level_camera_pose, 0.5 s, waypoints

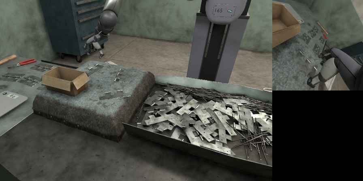R -203 340 819, 1 100 0, -87 1 49, 38, tips 12 5 96, 12 74 96, 5 36 62, -8 34 56. Camera 518, 0 55 84, 100 0 0
R449585455501600500413501549038t500500500i500500500m500500500r500500500

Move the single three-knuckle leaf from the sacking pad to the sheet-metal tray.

R446606458501600500414501550038r500501500
